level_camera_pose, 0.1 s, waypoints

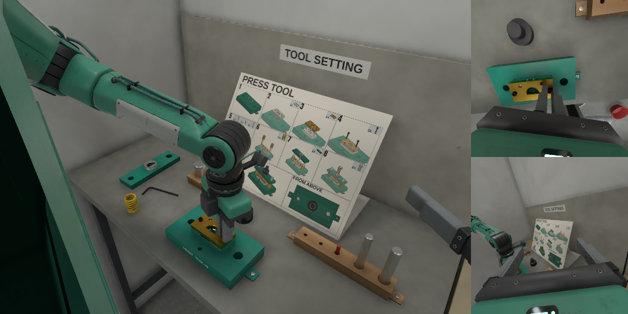R 268 239 274, -20 7 98, 98 5 19, 110. L -21 482 431, -2 100 -2, 53 -1 -85, 9. Base. Camera 555, 0 56 83, 100 0 0
R567560318480507598598505519110 L495620358498600498553499415009 B500500500

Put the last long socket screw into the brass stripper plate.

R567560319 L495620358498600498554499416019
